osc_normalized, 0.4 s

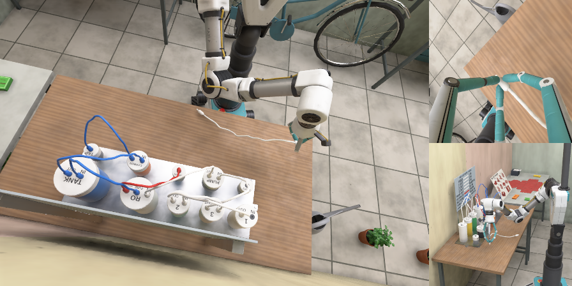R 534 101 157, -1 33 -94, -2 -94 -33, 8, tips 0 -8 197, 11 5 198, -11 5 198. Base. Camera 808 -358 909, -36 17 -92, 13 98 13

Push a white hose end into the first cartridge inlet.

[0.301, -0.309, 0.099, -0.398, -0.018, 0.205, 1.00, 0.000, 0.000, 0.000, 0.000, 0.000, 0.000, 0.000, 0.000, 0.000, 0.000, 0.000, 0.000]
